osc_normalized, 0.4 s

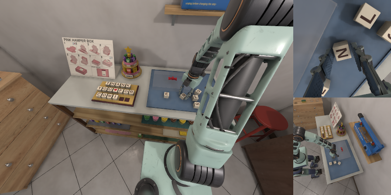R 462 -72 865, 0 -1 -100, -71 -71 1, 43. Base. Camera -7 144 1430, 59 7 -81, 12 -99 0

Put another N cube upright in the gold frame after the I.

[0.003, 0.000, -0.006, 0.000, 0.000, 0.000, 0.58, 0.000, 0.000, 0.000]
